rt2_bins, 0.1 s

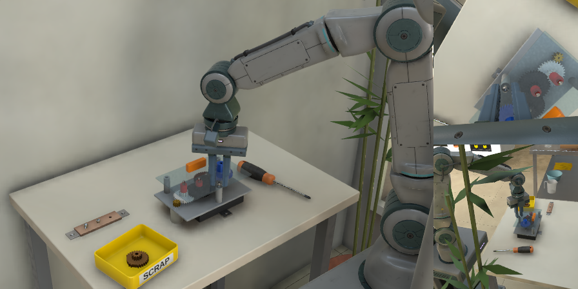R 389 225 947, -1 0 -100, 71 71 0, 15. Camera -422 875 1617, 68 -54 -49, -61 -79 2

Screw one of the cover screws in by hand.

0 128 127 128 128 128 170 220
